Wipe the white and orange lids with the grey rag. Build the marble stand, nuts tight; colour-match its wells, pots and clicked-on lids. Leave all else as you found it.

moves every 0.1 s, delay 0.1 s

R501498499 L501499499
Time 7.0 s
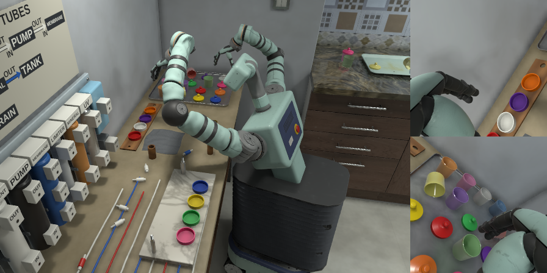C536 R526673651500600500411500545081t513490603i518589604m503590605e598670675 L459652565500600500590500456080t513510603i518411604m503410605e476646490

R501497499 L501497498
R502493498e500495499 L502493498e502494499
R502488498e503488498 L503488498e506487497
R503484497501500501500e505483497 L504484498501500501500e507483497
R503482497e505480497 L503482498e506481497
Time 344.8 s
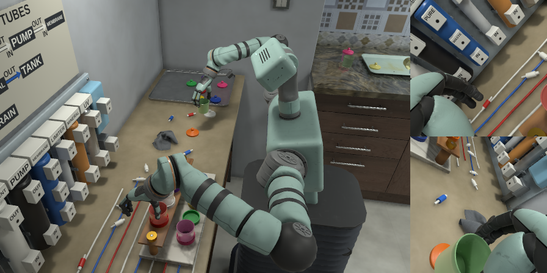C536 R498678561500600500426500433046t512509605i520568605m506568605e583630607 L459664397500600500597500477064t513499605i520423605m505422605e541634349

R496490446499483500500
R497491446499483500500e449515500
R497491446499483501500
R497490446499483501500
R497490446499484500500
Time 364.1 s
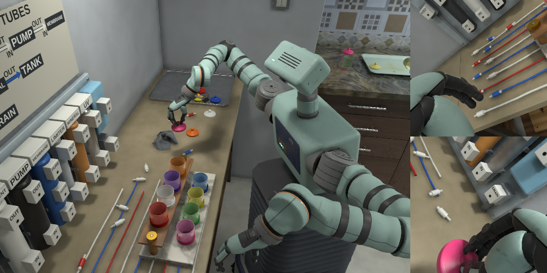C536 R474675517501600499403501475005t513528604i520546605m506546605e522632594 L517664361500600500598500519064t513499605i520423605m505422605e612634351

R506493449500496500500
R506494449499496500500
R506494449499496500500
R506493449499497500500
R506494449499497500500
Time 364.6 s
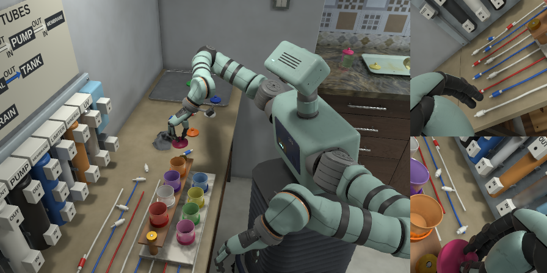C536 R477672488501600499405501468005t513528604i520546605m506546605e502630571 L517665360500600500598500519064t513499605i520423605m505422605e612634351

R505494449499496500500
R505493449499496501500
R505493450499497501500
R505494450499497500500
R505494450499496500500
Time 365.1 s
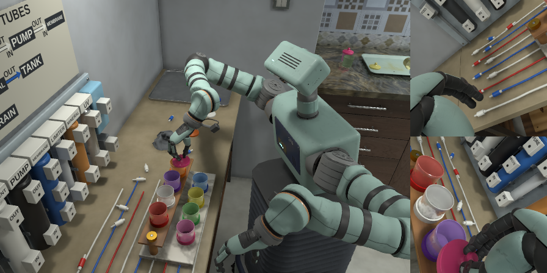C536 R480669459501600499407501462005t513528604i520546605m506546605e494626543 L517665360500600500598500519064t513499605i520423605m505422605e612634351

R505495450499496500500
R505498450498496500500
R505502450498496501500
R504510452499497501500
R504518456499497500500
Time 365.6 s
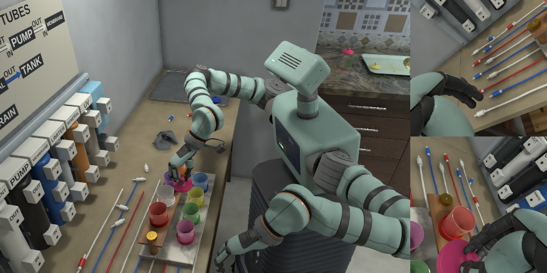C536 R482669430502600499410501456005t513528604i520546605m506546605e495627515 L517665360500600500598500519064t513499605i520423605m505422605e612634351

R503528466498497500500
R502535477498498501500
R501531488
R500522497
R499511501
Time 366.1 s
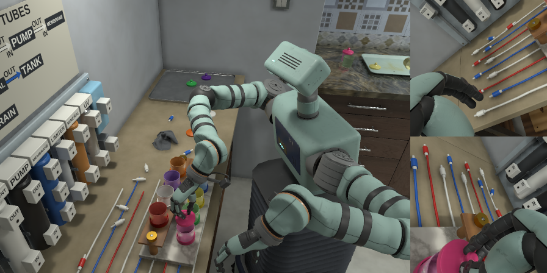C536 R484684412502600499412501452005t513528604i520546605m506546605e498638499 L517665360500600500598500519064t513499605i520423605m505422605e612634351

hold
hold
R501498502
hold
R500499502
R501503503500500501500t501516494
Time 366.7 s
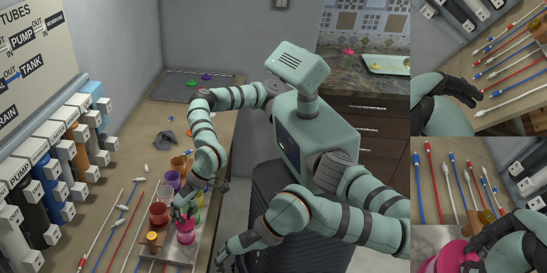C536 R484687412501600498412500452005t513528604i520546605m506546605e498640499 L517665360500600500598500519064t513499605i520423605m505422605e612634351

R502507503499500502500
R502507503
R501506502
R501504501
R501503501
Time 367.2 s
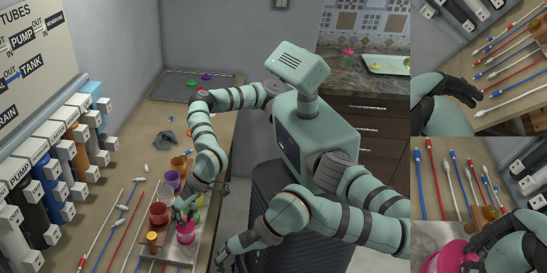C536 R484691412500600498412499452005t513528604i520546605m506546605e497642500 L517665360500600500598500519064t513499605i520423605m505422605e612634351

R501504502
R501504502
R501506501
R500509501
R500511502
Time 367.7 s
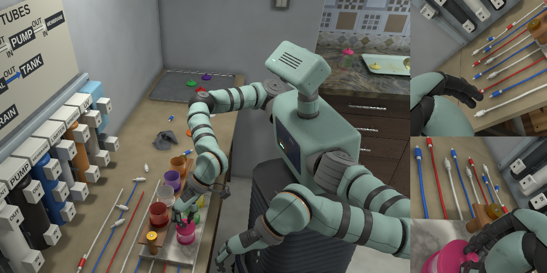C536 R484693412499600497412498452005t513528604i520546605m506546605e497643500 L518664360500600500598500519064t513499605i520423605m505422605e612634351

R500513502
R500514502
R500513502
R500507502
R500501502
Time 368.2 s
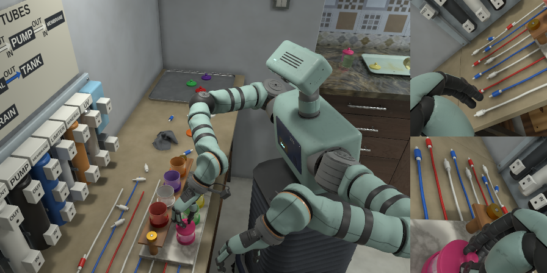C536 R484693412499600496412497452006t513527604i520545605m506545604e497643500 L518664361500600500598500519064t513499605i520423605m505422605e612634351

R501500502
R501500502
hold
hold
R501498501500500500500
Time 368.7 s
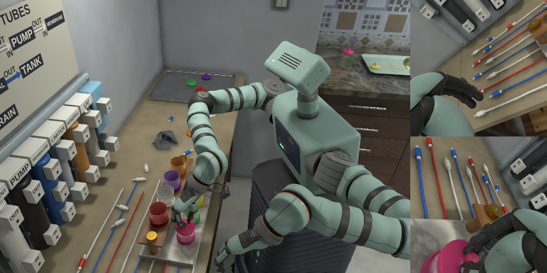C536 R484693412499600497412498452006t513527604i520546605m506546605e497643500 L517664360500600500598500519064t513499605i520423605m505422605e612634351

hold
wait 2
Rt501514496i498493498
R501499502t500506499i499497499m500497499
R501500502t500499500i500500499m500501500
Rt500499500i500501500
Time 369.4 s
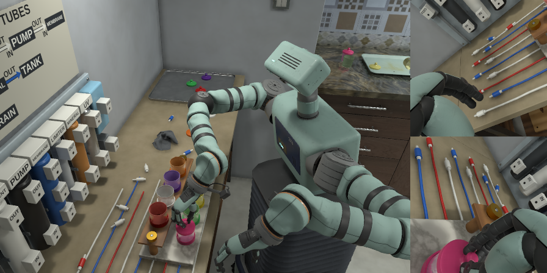C536 R484693412499600497412498452006t513527604i520546606m506546605e497643500 L517664360500600500598500519064t513499605i520423605m505422605e612634351

Rt500499500i500502500m500502500
Rt500498499i500503500m500503500
Rt500496499i500505499m500506500
Rt500490500i500512500m500515501
R501499501t500486500i500516500m500523500
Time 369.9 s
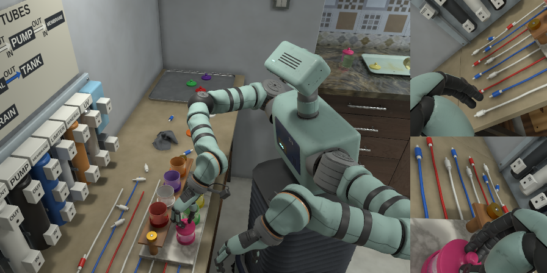C536 R484693413500600497412498452011t513525604i520549605m506548604e497643500 L517665360500600500598500519064t513499605i520423605m505422605e612634351

Rt500490501m499523500
Rt500496500m499511500
Rm500499500
Rm500495501
hold
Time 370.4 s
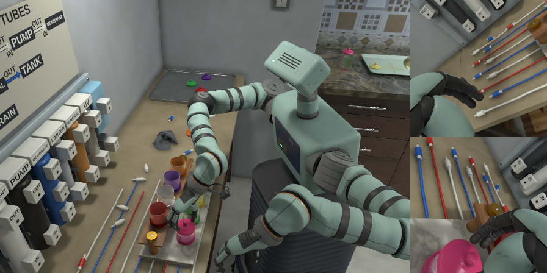C536 R484693412500600497412498452042t513513604i520565605m505570605e497643500 L517665360500600500598500519064t513499605i520423605m505422605e612634351

hold
R501491501m500499500
R501481501
R500472503
R500465506
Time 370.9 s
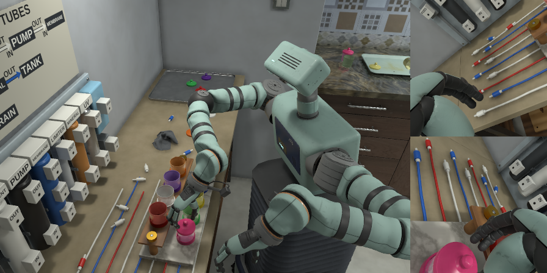C536 R484689412500600497412498452040t513513604i520565605m505566605e497641500 L517665360500600500598500519064t513499605i520423605m505422605e612634351

R499464512
R497465520
R496471529500501500500
R494478538
R493486544501502500500
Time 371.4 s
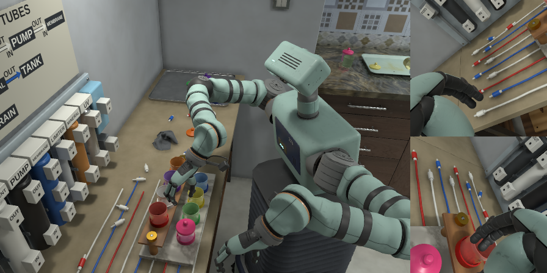C536 R482672421499600497412498453040t513513604i520565605m505566605e496631509 L517665360500600500598500519064t513499605i520423605m505422605e612634351

R492494549
R492501551
R492504552501502499500
R493505553
R493506553501502500500
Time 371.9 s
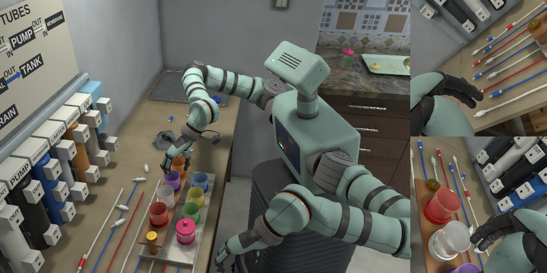C536 R478669447499600497411498455040t513513604i520565605m505566605e492628534 L517665360500600500598500519064t513499605i520423605m505422605e612634351

R494506553
R495506553501502499500
R495506553
R495506553500502499500
R497507553
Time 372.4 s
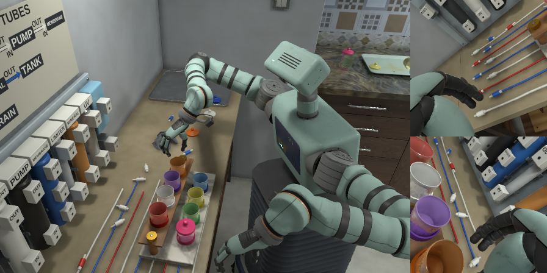C536 R474673475499600498409498458040t513513604i520565605m505566605e496632562 L517665360500600500598500519064t513499605i520423605m505422605e612634351

R498506553501502500500
R498506553
R499505553501502500500
R499505552
R500505552501502499500
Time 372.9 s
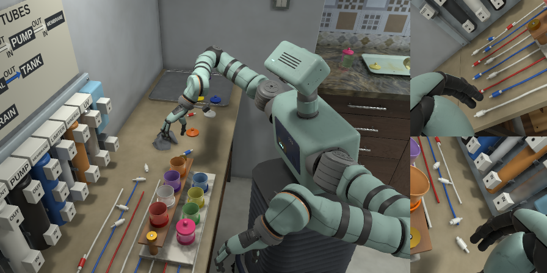C536 R472677504499600498408498461040t513513604i520565605m505566605e513635587 L517664361500600500598500519064t513499605i520423605m505422605e612634351

R501506552
R502506552
R502505552500502500500
R503505552
R504505552501502500500
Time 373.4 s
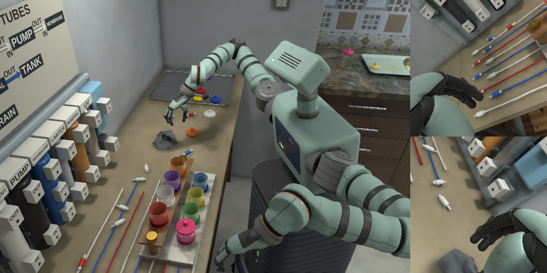C536 R472680530500600498407499463040t513513604i520565605m505566605e539632602 L517664361500600500598500519064t513499605i520423605m505422605e612634351

R504505551501502500500
R505505551501502500500e533496503
R506506552
R507505552501501500500
R507505552501502499500
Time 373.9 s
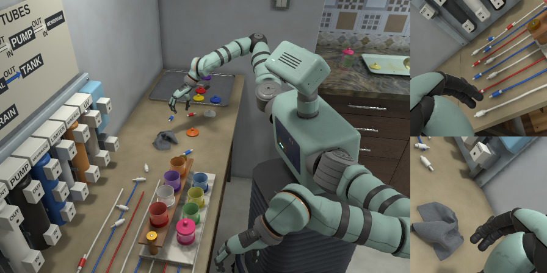C536 R475684562499600499406499466040t513513604i520565605m505566605e561628605 L517664361500600500598500519064t513499605i520423605m505422605e612634351

R508505551
R509506551501501500500e516506501
R509505551501502500500e514508502
R510505551501502500500e511508502
R511505551501502500500
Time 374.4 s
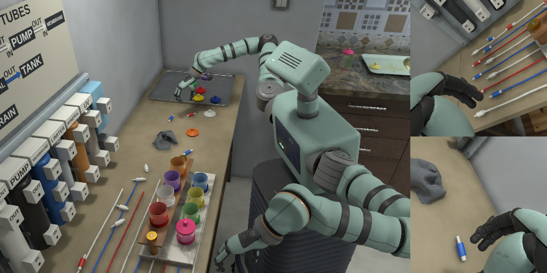C536 R479688591500600499405500470040t513513604i520565605m505566605e572629605 L517664361500600500598500519064t513499605i520423605m505422605e612634351

R511505551
R511505550501501500500
R512506550501502500500
R513506550501502500500
R514505550501502500500
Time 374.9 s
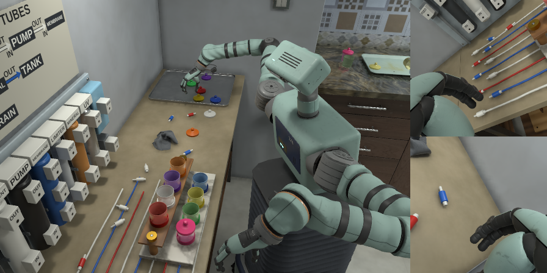C536 R484692619500600499404499472040t513513604i520565605m505566605e574634607 L517664361500600500598500519064t513499605i520423605m505422605e612634351

R514505549
R515505549501502500500e488518505
R515507548e487526505
R513510544501502499500e481526504
R510512532e482520502
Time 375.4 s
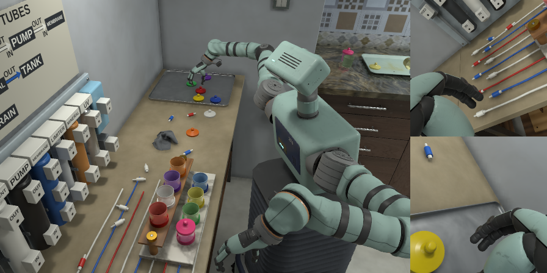C536 R492696646499600499403499475040t513513604i520565605m505566605e569643609 L517664361500600500598500519064t513499605i520423605m505422605e612634351

R506513518e488517500
R502508507
R501502502
R501498500
hold
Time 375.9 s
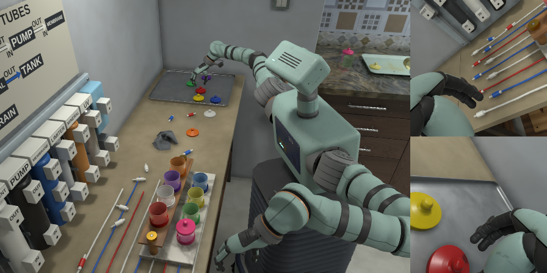C536 R495702656500600500403500476040t513513604i520565605m505566605e563651610 L517664361500600500598500519064t513499605i520423605m505422605e612634351

Rt500501500i500499500m500498500
R501501499t500505500i500495500m500495500
R502505498m500495500
R502508499i500495500m500495500e502509499
R501509499t500504500i500495500m500495500e501512499
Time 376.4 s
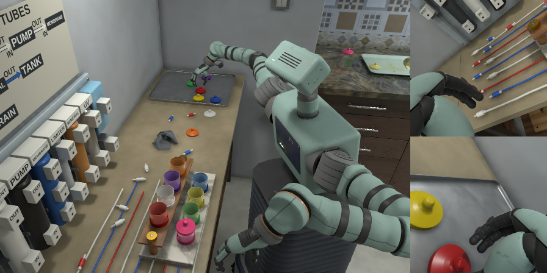C536 R495703656500600500403500476033t513516604i520562605m505562605e563651610 L517664361500600500598500519064t513499605i520423605m505422605e612634351

R501508499t500504500i500496500m500495500e499509500
R501505500t500504500i500495500m500495500e499506499
R501502500t500504500i500495500m500495500e500506499
Rt500504500m500495500e501505500
Rt500504500i500495500m500495500
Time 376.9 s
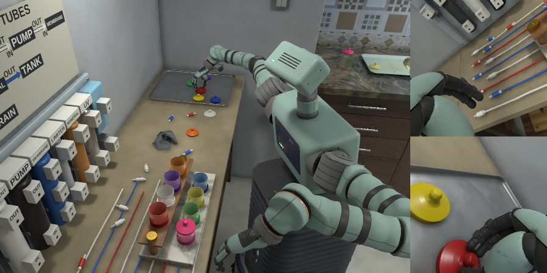C536 R495708656500600500403500476021t513521604i520555605m505555605e563656609 L517664361500600500598500519064t513499605i520423605m505422605e612634351

Rt500504500i500495500m500495500
Rt500504500i500495500m500495500
Rt500504500i499495500m500495500
Rt499500500i499495500m500495500
Ri500495500m500494500
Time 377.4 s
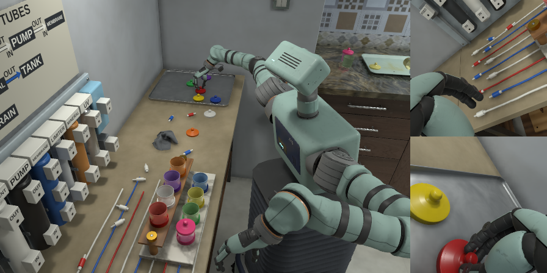C536 R495708656500600500403500476010t513525605i520548605m505548606e563657609 L517664361500600500598500519064t513499605i520423605m505422605e612634351

Rt500504499i500499499m500499499
Rt501512497i499498498m500498498
Rt502519495i498496498m500496497
Rt502519493i498493497m499494496
Rt502517494i498491497m499493497
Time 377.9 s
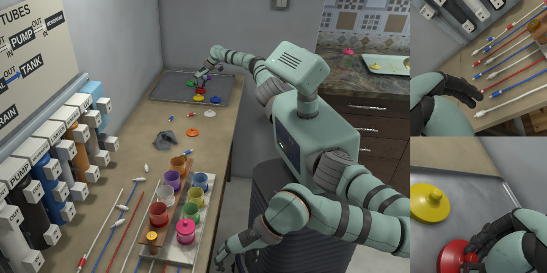C536 R495708656500600500403500476007t513527604i520547605m505546605e563657609 L517664361500600500598500519064t513499605i520423605m505422605e612634351

R501491499
R501481499
R500473492i498490496
R498469483500499500500
R496471473500498501500
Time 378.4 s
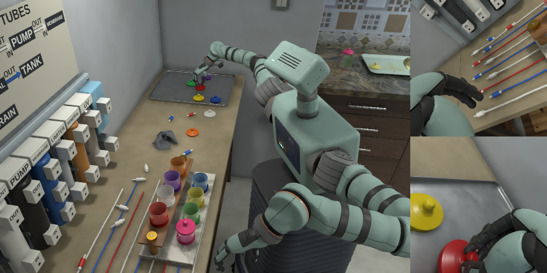C536 R495701655500600500403500476005t513528604i520547606m505546605e566653610 L517664361500600500598500519064t513499605i520423605m505422605e612634351

R494476465500498501500
R492481458500497500500
R491486454499497500500
R491489451499497500500
R491491449499496500500e510498498
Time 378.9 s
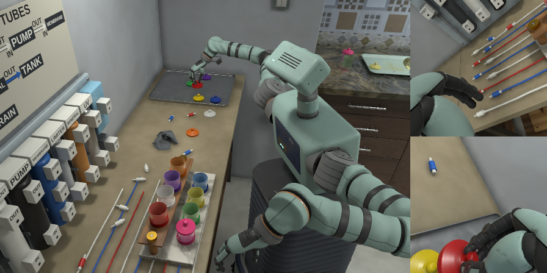C536 R491690637500600501404500473005t513528604i520547605m505546605e576648609 L517664361500600500598500519064t513499605i520423605m505422605e612634351

R491492448499496500500e505499499
R491492449499497500500e500497500
R491492449499497500500
R491492449499496501500
R491492448499496500500
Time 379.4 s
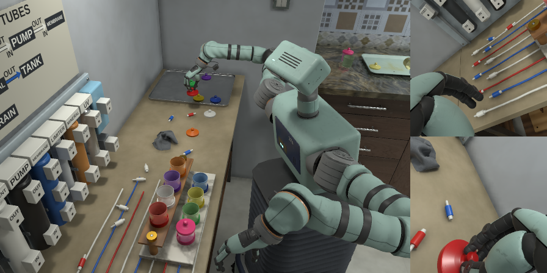C536 R485685607500600501406501466005t513528604i520547605m505546605e578646608 L517664361500600500598500519064t513499605i520423605m505422605e612634351

R492492448499497500500e487492501
R492492449499497500500e484494501
R492492449499496500500e480492501
R493492449499496500500e477491501
R493491450499497501500e474490500
